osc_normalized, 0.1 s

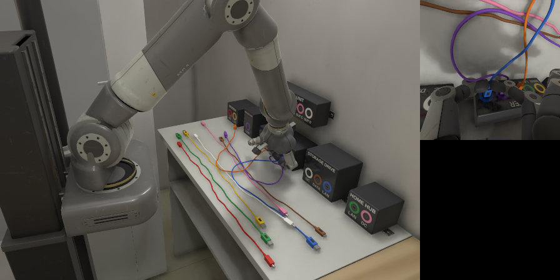R 604 197 39, 26 32 -91, -30 92 24, 1, tips 0 -14 157, 30 122 159, 0 10 158, -30 122 160. Camera 123 -699 648, 22 85 -47, 97 -25 0

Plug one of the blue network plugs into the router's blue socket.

[0.013, 0.000, -0.002, 0.000, 0.000, 0.000, 0.90, 0.000, 0.000, 0.000, 0.000, 0.000, 0.000, 0.000, 0.008, 0.008, 0.000, 0.000, 0.000]
